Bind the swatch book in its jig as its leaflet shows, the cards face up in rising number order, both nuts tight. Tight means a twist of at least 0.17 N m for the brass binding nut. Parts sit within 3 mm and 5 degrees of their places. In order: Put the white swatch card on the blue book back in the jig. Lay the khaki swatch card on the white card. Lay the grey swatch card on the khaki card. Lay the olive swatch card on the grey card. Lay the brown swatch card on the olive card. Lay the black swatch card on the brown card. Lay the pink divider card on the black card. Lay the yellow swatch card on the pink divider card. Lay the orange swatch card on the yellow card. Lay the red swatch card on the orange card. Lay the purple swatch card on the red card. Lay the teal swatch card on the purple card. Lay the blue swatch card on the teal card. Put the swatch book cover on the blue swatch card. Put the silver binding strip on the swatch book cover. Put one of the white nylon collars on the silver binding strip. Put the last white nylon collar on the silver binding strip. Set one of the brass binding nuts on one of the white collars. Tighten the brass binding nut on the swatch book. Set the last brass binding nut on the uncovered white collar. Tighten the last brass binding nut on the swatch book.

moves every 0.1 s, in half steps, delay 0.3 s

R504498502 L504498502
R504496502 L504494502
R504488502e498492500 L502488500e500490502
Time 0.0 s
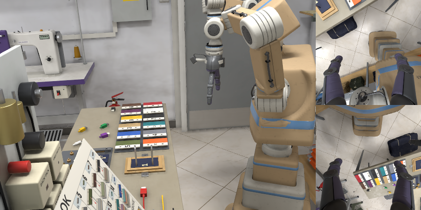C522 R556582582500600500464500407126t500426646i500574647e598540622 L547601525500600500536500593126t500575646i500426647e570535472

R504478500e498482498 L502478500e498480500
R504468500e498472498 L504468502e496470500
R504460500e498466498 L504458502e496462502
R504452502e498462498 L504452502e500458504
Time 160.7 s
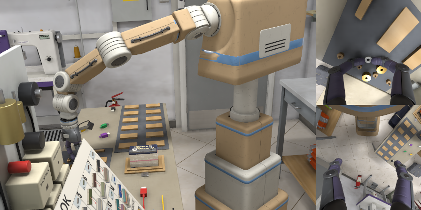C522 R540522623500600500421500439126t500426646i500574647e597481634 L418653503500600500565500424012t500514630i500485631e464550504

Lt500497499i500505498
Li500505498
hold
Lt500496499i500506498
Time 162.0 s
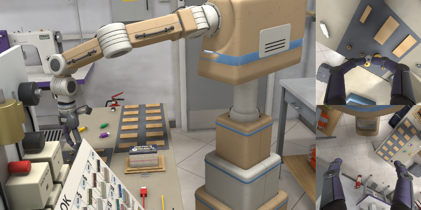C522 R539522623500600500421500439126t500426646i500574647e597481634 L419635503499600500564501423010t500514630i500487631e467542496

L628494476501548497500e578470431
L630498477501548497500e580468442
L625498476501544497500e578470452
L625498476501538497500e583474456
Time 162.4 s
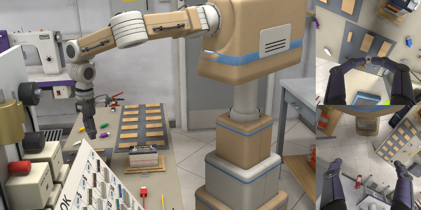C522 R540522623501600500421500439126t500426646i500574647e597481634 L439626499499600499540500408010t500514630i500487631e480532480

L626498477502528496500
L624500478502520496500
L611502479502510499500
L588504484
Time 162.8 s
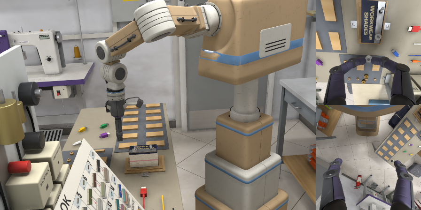C522 R540522623500600500421500439126t500426646i500574647e597481634 L465626494499600499511499401010t500514630i500487631e499526468

L559510491
L534514494
L514510496
hold
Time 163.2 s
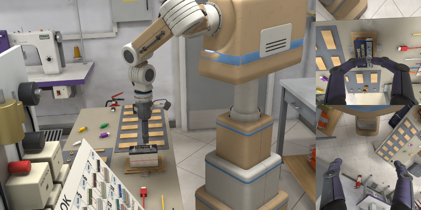C522 R540522623500600500421500439126t500426646i500574647e597481634 L486627490499600500505500400010t500514630i500487631e516521463

L503498501
hold
hold
hold
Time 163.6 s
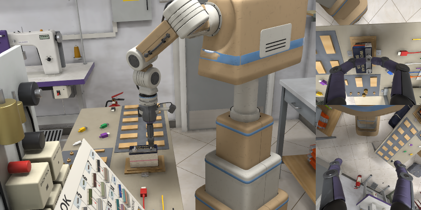C522 R539522623500600500421500439126t500426646i500574647e597481634 L488629489500600500505500400010t500514630i500487631e519522462

hold
hold
L502498499
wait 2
L503498501
L501502502
L501506502
L500508500
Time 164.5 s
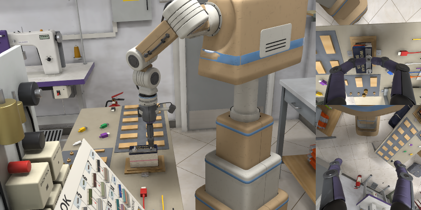C522 R540522623500600500421500439126t500426646i500574647e597481634 L488629489500600500505500400010t500514630i500487631e518522462

L502510499
L503510501e499516498
L503508501
L504508500500500500500
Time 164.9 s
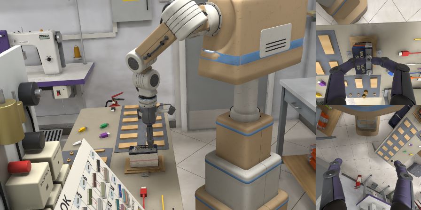C522 R540522623500600500421500439126t500426646i500574647e597481634 L488631489500600500505500400010t500514630i500487631e517524462

L503508501
L502508499
L502504499
L503500501
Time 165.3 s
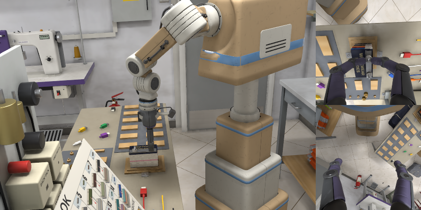C522 R540522623500600500421500439126t500426646i500574647e597481634 L488634490500600500504500400010t500514630i500487631e517526462

hold
hold
Li500506498
Lt500498499i500503499
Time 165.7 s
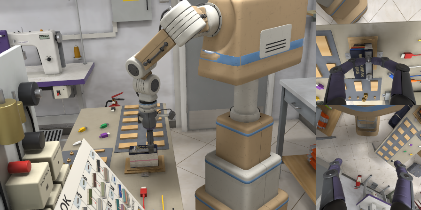C522 R540522623500600500421500439126t500426646i500574647e597481634 L488635490500600500505500400010t500514630i500487631e517527462

Lt500501500i500499500
Lt500503500i500497500
Lt500505500i500495500
Lt500508500i500491500
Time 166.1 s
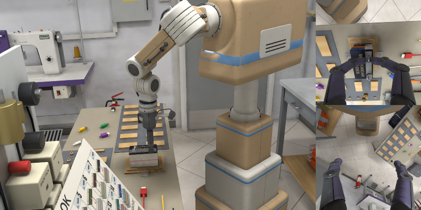C522 R540522623500600500421500439126t500426646i500574647e597481634 L488635490500600500504500400010t500514630i500487631e517527462

hold
hold
hold
hold
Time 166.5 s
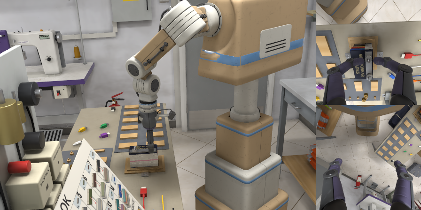C522 R540522623500600500421500439126t500426646i500574647e597481634 L488635490500600500505500400023t500521630i500481631e517527462

hold
L500484500
L496464500
L470458501
L437466502
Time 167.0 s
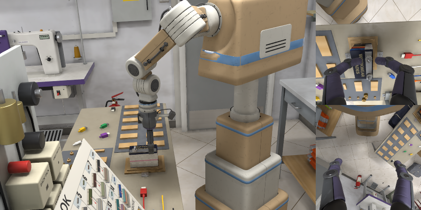C522 R540522623500600500421500439126t500426646i500574647e597481634 L488635490500600500504500400029t500523630i500478631e517527462

L405488504
L390506506e415528524
L386514507e411534531
L386516507e415532536
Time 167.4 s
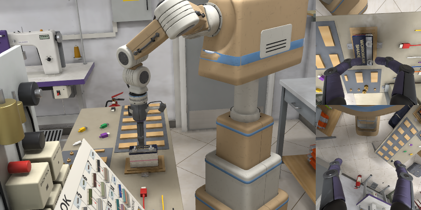C522 R540522623500600500421500439126t500426646i500574647e597481634 L478628490500600500504500400029t500523630i500478631e513523464

L383516506
L385514505
L386518504
L387524505
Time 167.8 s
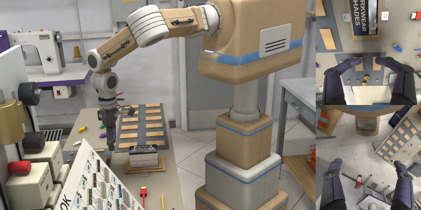C522 R539522623500600500421500439126t500426646i500574647e597481634 L452632491501600501505501400029t500523630i500478631e494529470

L403534504
L422542501
L449538500
L474528499
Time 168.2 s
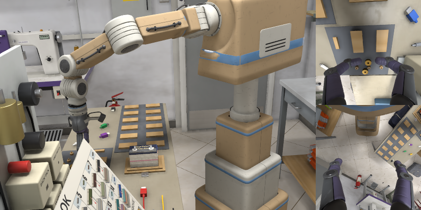C522 R539522623500600500421500439126t500426646i500574647e597480634 L428637493501600501505501400029t500523630i500478631e476536484

L492516498
L501506497
hold
hold
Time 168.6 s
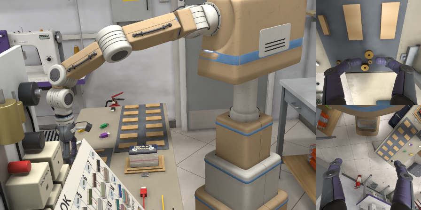C522 R539522623500600500421500439126t500426646i500574647e597480634 L418645493501600501505501400029t500523630i500478631e466545499

hold
L503496501500500500500
L504500500
L504508500
L506516499
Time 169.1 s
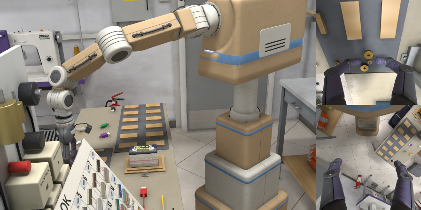C522 R540522623500600500421500439126t500426646i500574647e597480634 L417646493500600500504500400029t500523630i500478631e466546499

L506518499
L506514499
L504508500
L503502501
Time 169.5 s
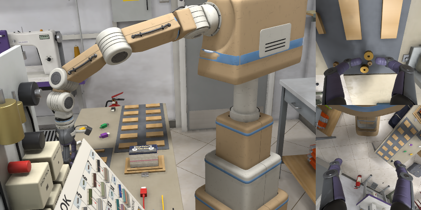C522 R540522623500600500421500439126t500426646i500574647e597480634 L417648493500600500504500400029t500523630i500478631e465547501

hold
hold
hold
hold
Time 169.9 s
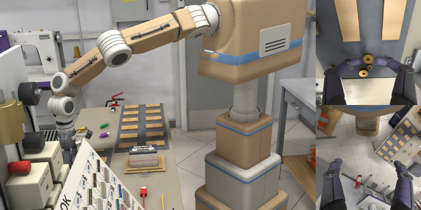C522 R540522623500600500421500439126t500426646i500574647e597480634 L417651493500600500504500400029t500523630i500478631e465549502

L506496499
L507496500
hold
L505494501500498500500
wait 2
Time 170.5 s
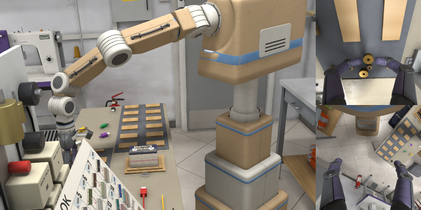C522 R540522623500600500421500439126t500426646i500574647e597480634 L418651493500600500504500400029t500523630i500478631e465549502

Lt500494500i500505500
hold
Li500505500
Lt500497500i500505500
L504496500t500501499i500503498
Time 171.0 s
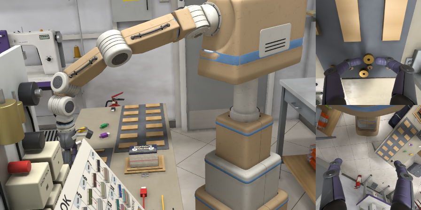C522 R540522623500600500421500439126t500426646i500574647e597480634 L418651493500600500505500400027t500522630i500478631e465549502

Lt500499498i500506497
Li500505497
Lt500496498i500506498
Lt500495498
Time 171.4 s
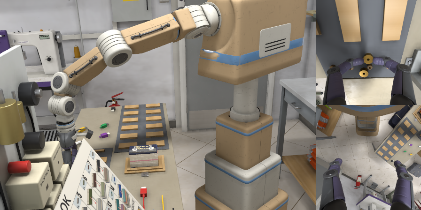C522 R540522623500600500421500439126t500426646i500574647e597480634 L418651493500600500505500400018t500518630i500483631e465549502

Li500507497
Lt500494497i500508496
Lt500493497i500509496
hold
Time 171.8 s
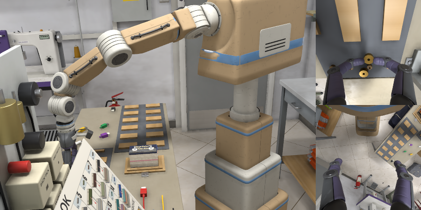C522 R540522623500600500421500439126t500426646i500574647e597480634 L418651493500600500505500400018t500519630i500484630e465549502

L504490500
L504470500
L504446500
L505420501
L514404501500496500500
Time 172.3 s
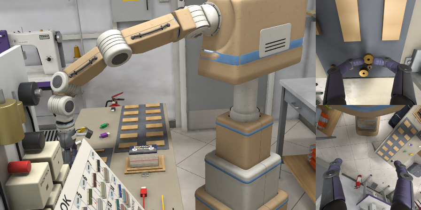C522 R539522623500600500421500439126t500426646i500574647e597480634 L418650493500600500505500400018t500518630i500483631e465549502

L539402500500482500500
L568414497502464499500
L597448492502446499500
L618478491501436497500e579464426
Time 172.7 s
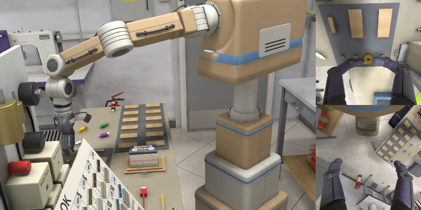C522 R539522623500600500421500439126t500426646i500574647e597480634 L419633493499600500508500400018t500518630i500483631e468541494

L623494493501438497500e577460441
L623496493501446497500e582474445
L626498494502458499500i500511495
L622500494503474498500
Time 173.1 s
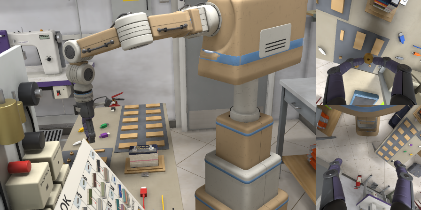C522 R540522623501600500421500439126t500426646i500574647e597481634 L439624491499600499545500411018t500517630i500483631e484533476

L607502493503488498500
L583506496
L555512498
L532512500
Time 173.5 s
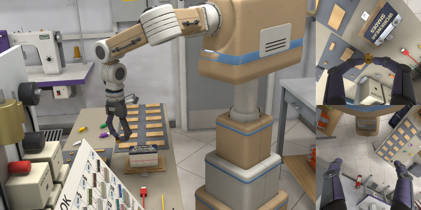C522 R540522623501600500421500439126t500426646i500574647e597480634 L464624490499600500567500426017t500517630i500483631e503528466

L513508499
hold
hold
hold
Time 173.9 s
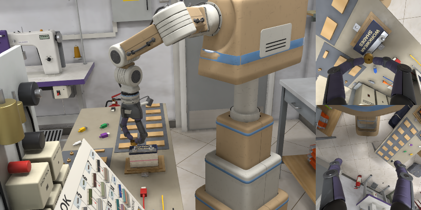C522 R540522623500600500421500439126t500426646i500574647e597481634 L474627489499600500567500426017t500517630i500483631e511527463

hold
hold
L502498499
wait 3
L502500499
L502504499500498500500
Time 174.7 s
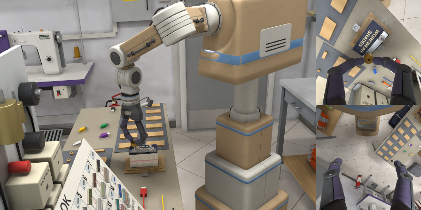C522 R540522623500600500421500439126t500426646i500574647e597481634 L474628489500600500567500426017t500517630i500483631e511528463

L500508500
L503508501
L503508501
L503506501
L502504499
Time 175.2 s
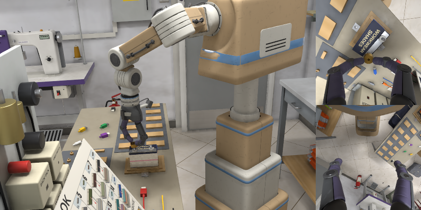C522 R540522623500600500421500439126t500426646i500574647e597481634 L474629489500600500568500427017t500517630i500483631e510528463

hold
L503496501
hold
L502498499
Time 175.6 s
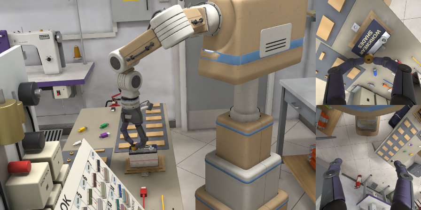C522 R540522623500600500421500439126t500426646i500574647e597481634 L474631489500600500568500427017t500518630i500484631e510529463

hold
hold
hold
L500498500500516500500
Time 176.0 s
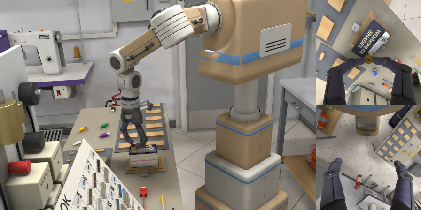C522 R540522623500600500421500439126t500426646i500574647e597481634 L474631489500600500568500427017t500518630i500484631e510529463

L500500500500536500500
L502502499500566500500
L503500501498590501500e490492503
L502500499498600501500
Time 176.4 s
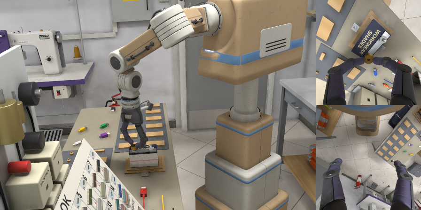C522 R540522623500600500421500439126t500426646i500574647e597481634 L474631489500600500565500424017t500518630i500484631e509529463

L502500499500604500500
L503500498500606500500e495492503
L502500499500606500500
L502500499500604500500
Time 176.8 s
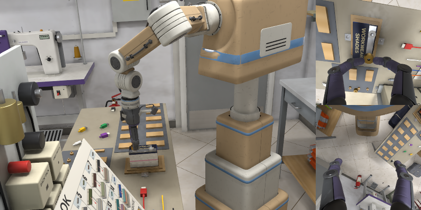C522 R540522623500600500421500439126t500426646i500574647e597480634 L474631489500600500512500401018t500518630i500484631e508527464

L502500499500604500500e493492504
L502500499500602500500
L501498497500606500500
L499500498501604502500
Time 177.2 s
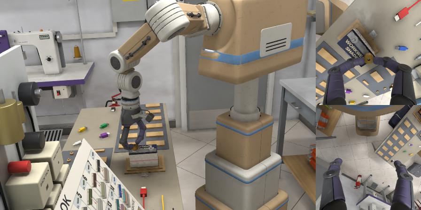C522 R540522623500600500421500439126t500426646i500574647e597480634 L474631489500600500438500421018t500518630i500484631e506524465

L502500499501604502500e493494504
L502500499498604501500
L499500498498602501500
L500498500500604500500e491494505
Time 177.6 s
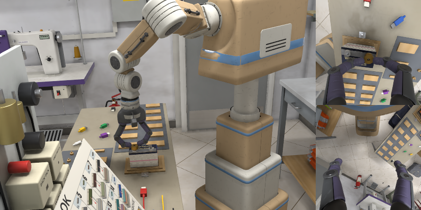C522 R540522623500600500421500439126t500426646i500574647e597481634 L474631489500600500401500486018t500518630i500484631e505522466

L500500500501606502500
L500500500501604502500
L500500500500606500500
L500500500500602500500e488494507
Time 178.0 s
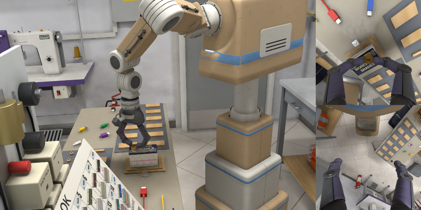C522 R540522623500600500421500439126t500426646i500574647e597481634 L474631489501600500420501559018t500518630i500484631e503520467

L500500500500602500500
L500500500500604500500
L500500500501598502500e491496505
L501500502501562502500
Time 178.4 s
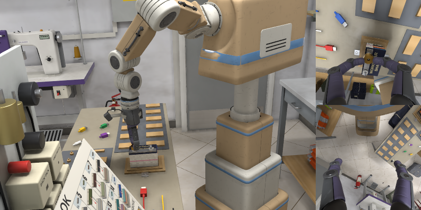C522 R540522623500600500421500439126t500426646i500574647e597481634 L474631489500600500484500599018t500518630i500484631e501517469

hold
hold
L500498500500500500500
hold
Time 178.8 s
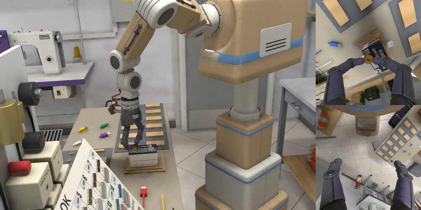C522 R540522623500600500421500439126t500426646i500574647e597480634 L474631489500600500546500589018t500518630i500484631e499516470

hold
L503496501
hold
hold
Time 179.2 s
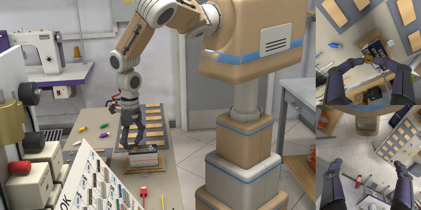C522 R540522623500600500421500439126t500426646i500574647e597480634 L474631489500600500548500588018t500518630i500484631e499516470

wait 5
Li500509495
L502498499500496500500t500497499i500505498
L502500499500490500500t500501500i500499500
L502500499500480500500t500503500i500497500
L502500499500468500500t500505500i500495500
L502500499500438500500i500495500
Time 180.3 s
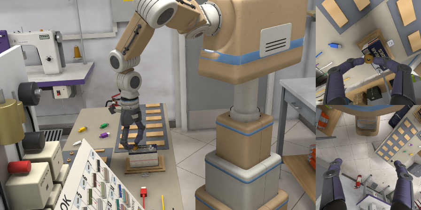C522 R540522623500600500421500439126t500426646i500574647e597480634 L474631489500600500546500589017t500518630i500484631e499516470

L504498500500408500500t500502500e508512493
L504496500500396500500
L504496500500390500500t500499500
L503496501500392500500e508514493
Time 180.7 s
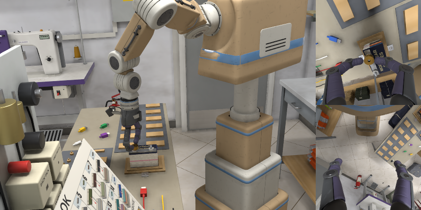C522 R539522623500600500421500439126t500426646i500574647e597480634 L473632489500600500520500598026t500522630i500480631e499516470

L503498501500394500500
L503498498500392500500
L503496498500392500500e508514493
L503496501500394500500
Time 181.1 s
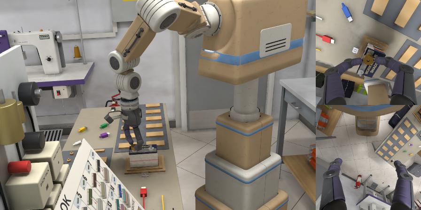C522 R540522623500600500421500439126t500426646i500574647e597481634 L474632489500600500444500583027t500522630i500479631e502519468

L503498501500394500500
L503498501500392500500e506516494
L503496501500392500500
L503496501500392500500
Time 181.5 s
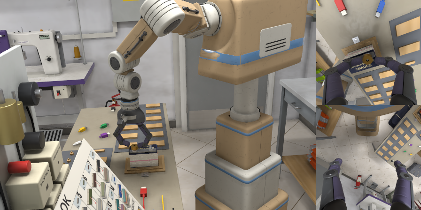C522 R540522623500600500421500439126t500426646i500574647e597480634 L474632489500600501402500518027t500522630i500479631e504521467

L503498501500390500500e504516495
L503498498500390500500
L503496498500390500500e507516496
L503496501500394500500
